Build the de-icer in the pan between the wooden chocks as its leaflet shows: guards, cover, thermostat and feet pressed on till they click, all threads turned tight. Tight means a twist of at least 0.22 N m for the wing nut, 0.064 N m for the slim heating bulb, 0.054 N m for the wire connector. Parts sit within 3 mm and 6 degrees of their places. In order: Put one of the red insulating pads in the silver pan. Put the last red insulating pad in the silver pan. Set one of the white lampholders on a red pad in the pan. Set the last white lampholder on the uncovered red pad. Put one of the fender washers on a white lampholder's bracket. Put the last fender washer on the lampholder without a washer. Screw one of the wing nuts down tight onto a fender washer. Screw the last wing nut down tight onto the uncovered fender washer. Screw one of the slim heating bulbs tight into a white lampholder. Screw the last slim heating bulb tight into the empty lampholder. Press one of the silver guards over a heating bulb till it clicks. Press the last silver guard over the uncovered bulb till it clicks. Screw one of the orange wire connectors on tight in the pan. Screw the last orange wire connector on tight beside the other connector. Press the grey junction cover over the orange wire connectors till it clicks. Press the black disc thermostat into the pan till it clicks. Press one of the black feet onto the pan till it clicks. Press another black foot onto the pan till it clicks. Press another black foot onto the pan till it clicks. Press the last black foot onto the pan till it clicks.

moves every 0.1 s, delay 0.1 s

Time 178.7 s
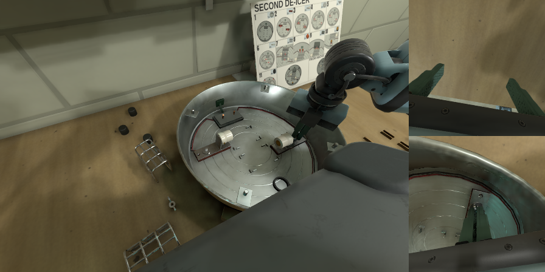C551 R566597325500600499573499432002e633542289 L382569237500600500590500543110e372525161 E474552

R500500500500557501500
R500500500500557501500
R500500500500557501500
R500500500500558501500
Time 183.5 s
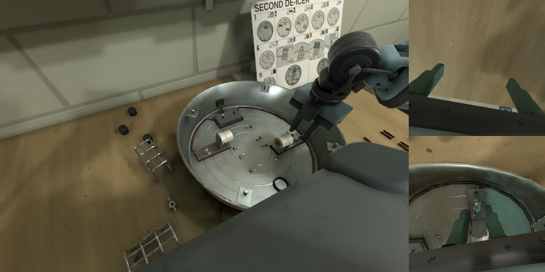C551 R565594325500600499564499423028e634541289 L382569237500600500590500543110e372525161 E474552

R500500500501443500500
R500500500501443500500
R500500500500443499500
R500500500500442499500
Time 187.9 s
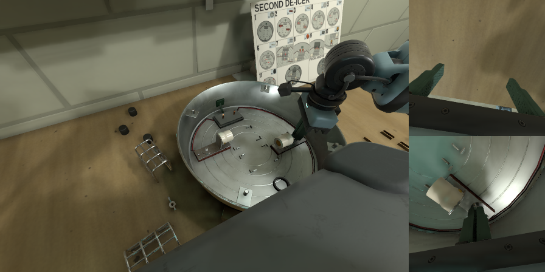C551 R566598325500600499517501599002e634541289 L382569237500600500590500543110e372525161 E474552

hold
R500500500500500500526
hold
hold
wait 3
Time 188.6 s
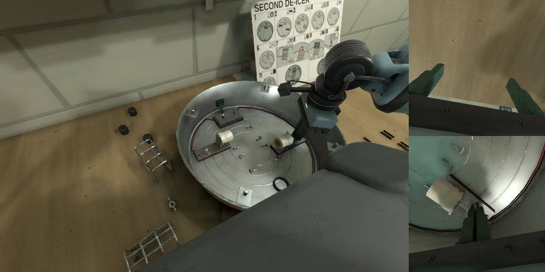C551 R566598325500600499517501599002e634541289 L382569237500600500590500543110e372525161 E474552

hold
hold
R500499500
R500494500
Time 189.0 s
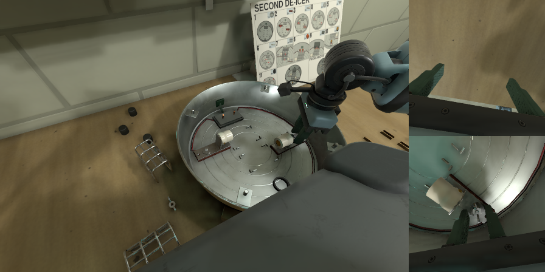C551 R566598325500600499517501599028e634541289 L382569237500600500590500543110e372525161 E474552

R500489500500496500500
R500492500500477500500
R500497500500456500500
R500500500500447500500
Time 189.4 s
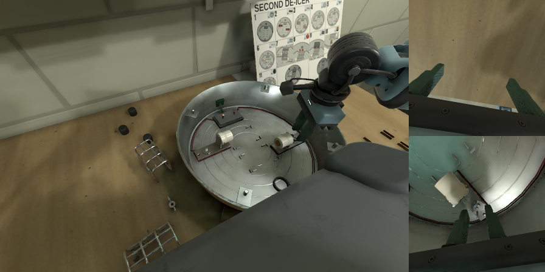C551 R565595325500600499492501600028e634540289 L382569237500600500590500543110e372525161 E474552

R500500500500446500500
R500500500500445500500
R500500500500445500500
R500500500501446500500
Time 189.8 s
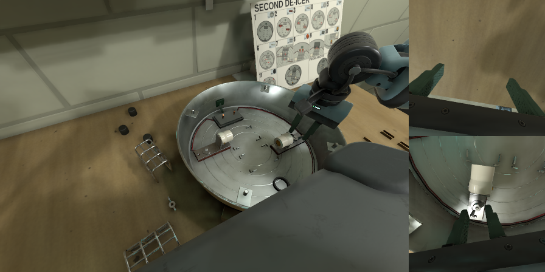C551 R566595325500600499421500561028e634540288 L382569237500600500590500543110e372525161 E474552

R500500500501446500500
R500500500500445499500
R500501500500445499500
R500501501500446500500
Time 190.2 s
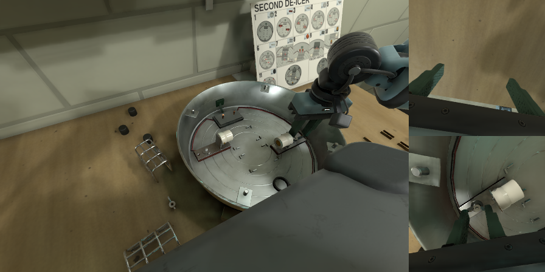C551 R565595325500600499402500482028e634541289 L382569237500600500590500543110e372525161 E474552

R500501500500449500500
R500505500500469500500
R500510500500489500495
R500508500
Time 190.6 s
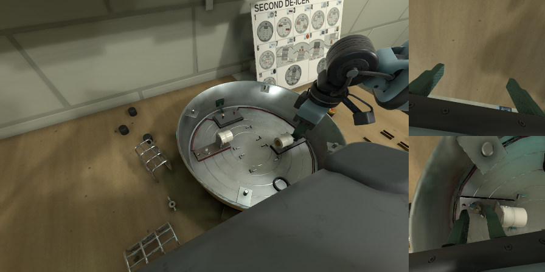C551 R566596325500600499428499430028e634541289 L382569237500600500590500543110e372525161 E474552

R500503500500501500495
R500500500500501500495
R500500500500500500495
R500500500500500500495
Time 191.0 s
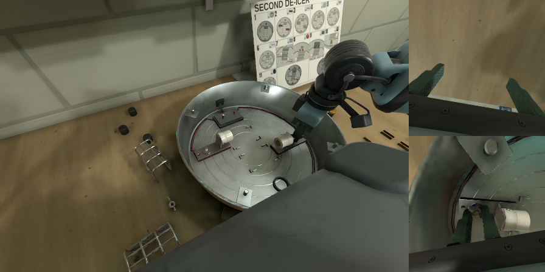C551 R566598325500600499428499430017e634541289 L382569237500600500590500543110e372525161 E474552

R500500500500500500495
R500500500500500500496
R500500500500500500496
hold
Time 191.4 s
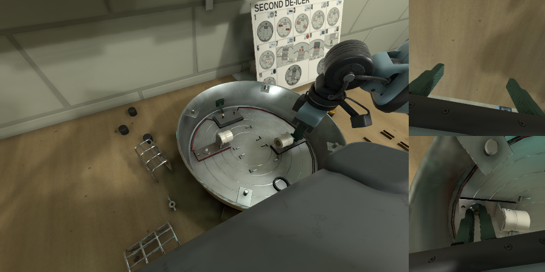C551 R566598325500600499429499430007e634541289 L382569237500600500590500543110e372525161 E474552

R500500500500500500497
hold
R500500500500504500500
R500500500500520500500
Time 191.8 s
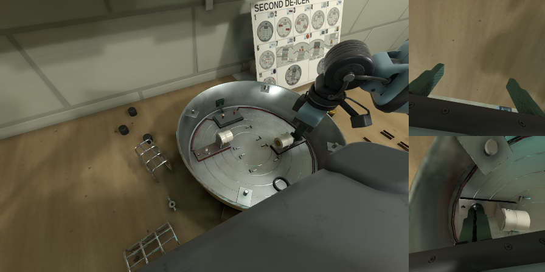C551 R566598325500600499428499431003e634541289 L382569237500600500590500543110e372525161 E474552

R500500500500538500500
R500500500500546500500
R500500500500547500500
R500500500500548500500
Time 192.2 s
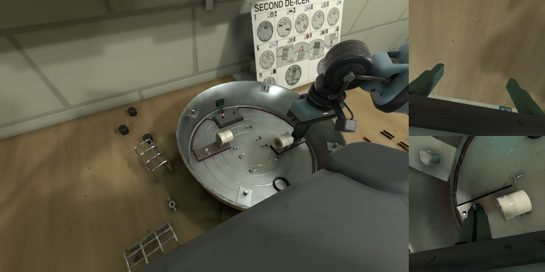C551 R565598325500600499402500479004e633541289 L382569237500600500590500543110e372525161 E474552

R500500500500545500500
R500500500500529500500
hold
hold
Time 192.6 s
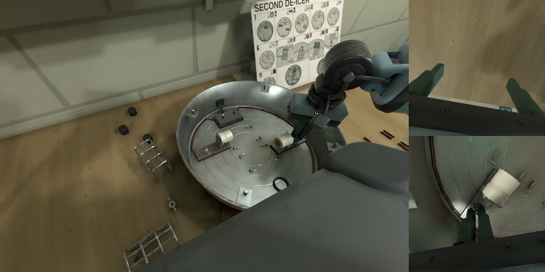C551 R565598325500600499404500529006e633541289 L382569237500600500590500543110e372525161 E474552

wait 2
R500499500500501500500
R500499500500499500500
R500498500500498500500
R500497501500496500500
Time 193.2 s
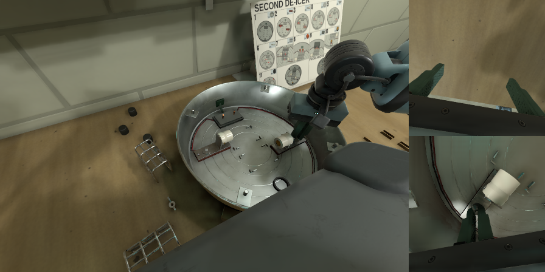C551 R565598325500600499404500527006e633541289 L382569237500600500590500543110e372525161 E474552

R500496501500494500504
R500495501501492500500
R500494501501490500500
R500493501500488501504
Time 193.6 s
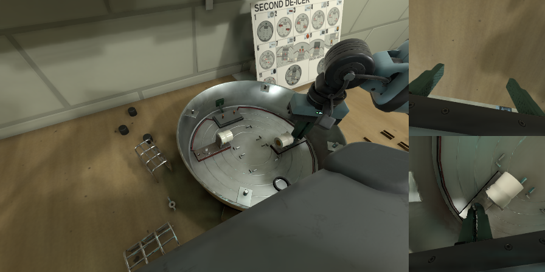C551 R565597325500600499401500515004e633541289 L382569237500600500590500543110e372525161 E474552

R501493501500487501500
R501493501501485500500
R500492500500482500500
R500491500500480500500
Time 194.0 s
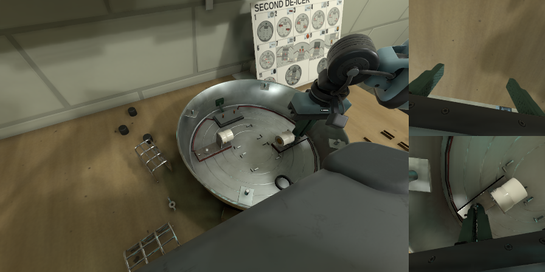C551 R566595325499600499400499494005e634540288 L382569237500600500590500543110e372525161 E474552

R500491500500478500504
R500491500500476500504
R500491500500476501500
R500490500500475501504
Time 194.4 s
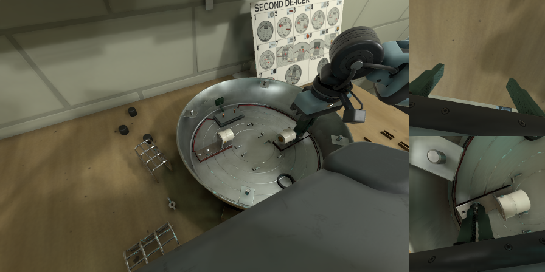C551 R566592326499600499409499459006e633541289 L382569237500600500590500543110e372525161 E474552

R500490500500474500500
R500490501500473500504
R500489501500472501500
R500488500500472501504e501496500
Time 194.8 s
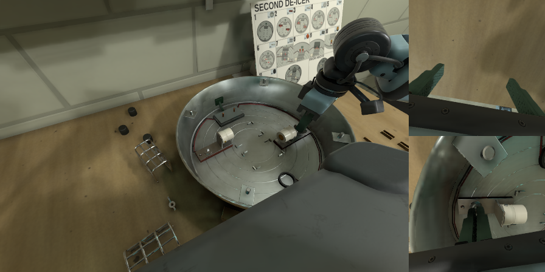C551 R566589326499600499429498430003e633543289 L382569237500600500590500543110e372525161 E474552

R501490500501471500490e500498500
R500503500500507500500e499500500
hold
hold
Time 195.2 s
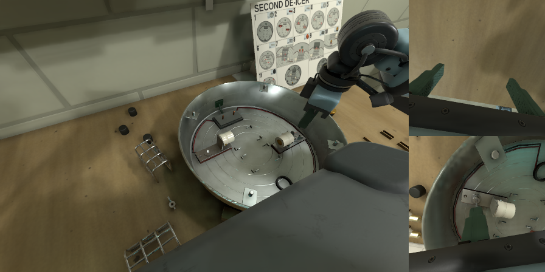C551 R566587326498600499437498422000e633542289 L382570237500600500590500543110e372525161 E474552

R500500500
hold
R500500500500500500528
hold
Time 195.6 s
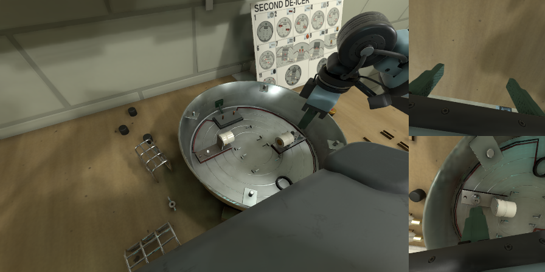C551 R566588326498600499437498423000e633542289 L382569237500600500590500543110e372525161 E474552

hold
hold
hold
hold
R496498498500498500500
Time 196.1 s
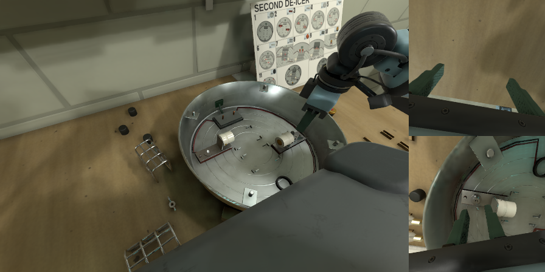C551 R566587326498600499437498423028e633542289 L382569237500600500590500543110e372525161 E474552

R485491492500491500500e487537517
R475485486500483500503e477543527
R469487483500474499500e472529531
R466492482500468499500e471513531
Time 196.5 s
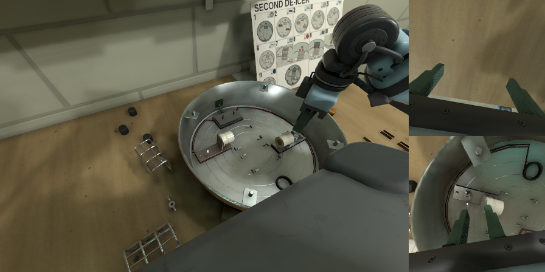C551 R559584323498600499448498415030e628553296 L382569237500600500590500543110e372525161 E474552

R464495481500464500500e472503529
R464495480500463500500e472496528
R464494480500463500500e469490528
R464494481500464500500e468485527
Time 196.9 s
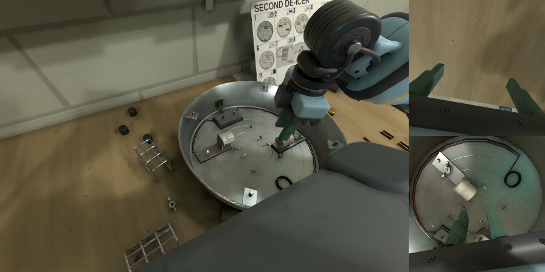C551 R544581315500600499499499400031e615556309 L382569237500600500590500543110e372525161 E474552

R464494481500464500500e467480525
R464494480500463500500e465477523
R464494480500463500500e464471520
R464494481500464501500e464469516
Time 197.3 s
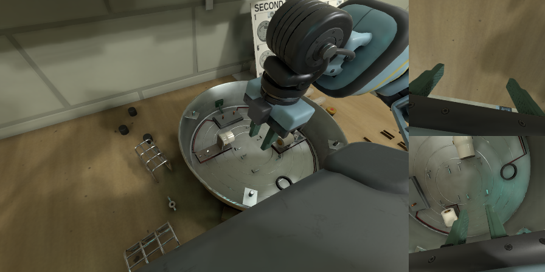C551 R528578306501600499553499415031e599547321 L382569237500600500590500543110e372525161 E474552

R464493481500464501500e458478514
R464494480500464500500e455484513
R463494480500463500500e453482509
R463494481500463501500e454488506
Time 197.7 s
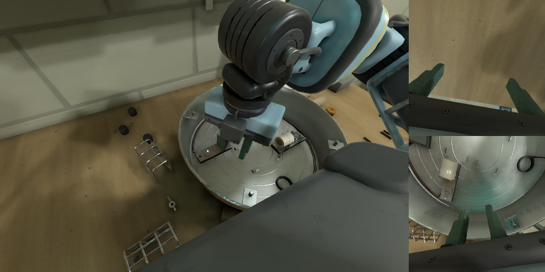C551 R512575297501600500590499457031e581537328 L382569237500600500590500543110e372525161 E474552

R464494481500464501500
R465495480500464500500e455492501
R466500481500465500500e460488498
R467508482500467501500e461498496
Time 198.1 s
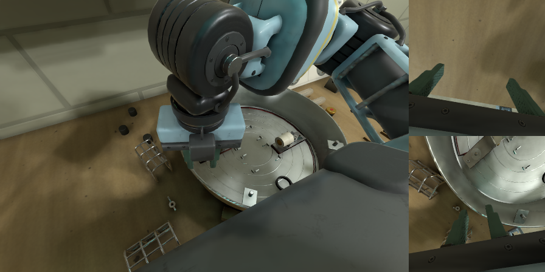C551 R496573289501600500599499512031e560532329 L382570237500600500590500543110e372525161 E474552

R471525485500472501500e468514498
R476542488500479500500
R482544491500487500500
R488537493500494501500
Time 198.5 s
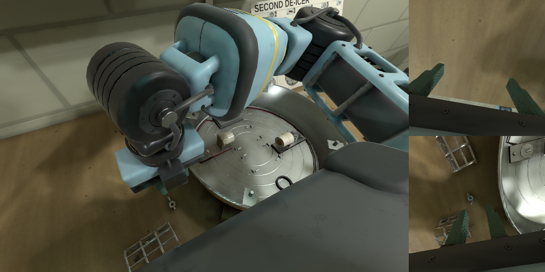C551 R483584282501600500585499552031e544536328 L382569237500600500590500543110e372525161 E474552

R494521496
R498507499
hold
hold
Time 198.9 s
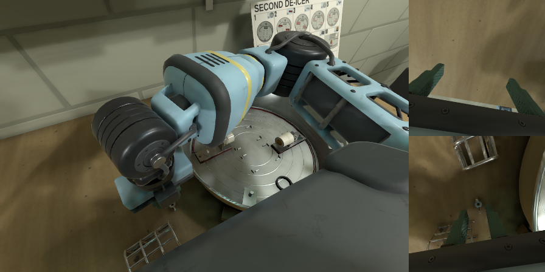C551 R479594280500600500582500557031e541543327 L382570237500600500590500543110e372525161 E474552

R502510500
R503519499500499500500
R503520499
R501516500
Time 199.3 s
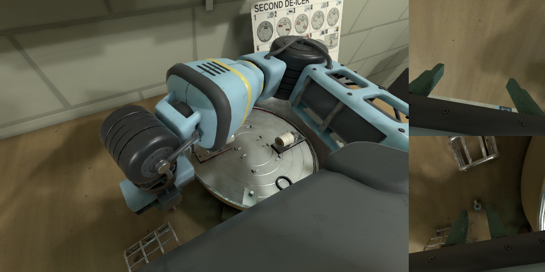C551 R480598280500600500582500557031e541545328 L382570237500600500590500543110e372525161 E474552

R500512500
R500508500
R500504500
R500501501500500500469
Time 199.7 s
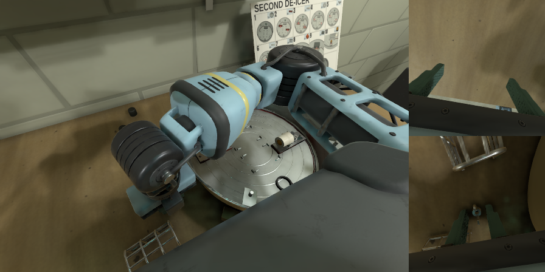C551 R480604280500600500582500558031e542549327 L382570237500600501590500543110e372525161 E474552

hold
R500500500
hold
hold
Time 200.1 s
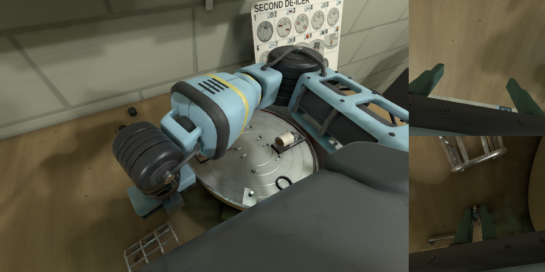C551 R480604280500600500582500558014e542549327 L382570237500600500590500543110e372525161 E474552

hold
R502479503
R504458507500498500500
R507447512500495500500
R510445517500492499500e517467503
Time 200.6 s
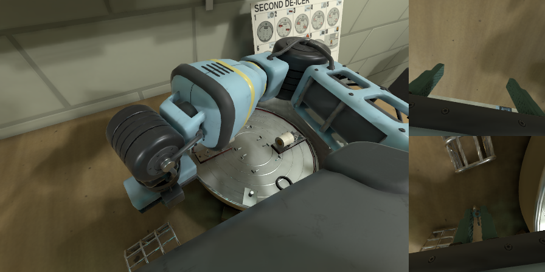C551 R481595282499600500581500559014e543544328 L382570237500600500590500543110e372525161 E474552

R514452526500487499500e525474503
R519465534500482499500e533485503
R523487542500479500500
R525509546501477500500
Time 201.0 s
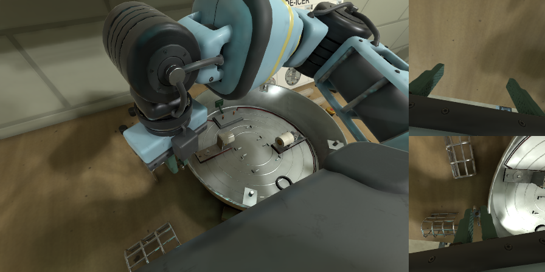C551 R487574293500600500568500573014e554533329 L382570237500600501590500543110e372525161 E474552

R523530542501478499500
R518543535501482499500
R514543527501487500500
R511535520501491500500
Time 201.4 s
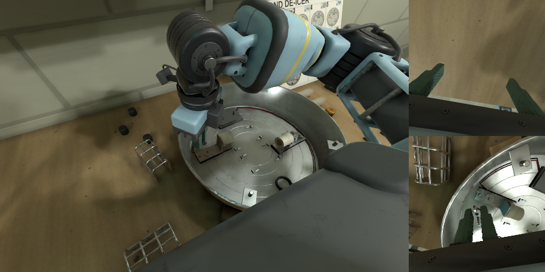C551 R497585311500600500542500591014e571543329 L382570237500600501590500543110e372526161 E474552

R506519510
R501506503500499500500
hold
hold
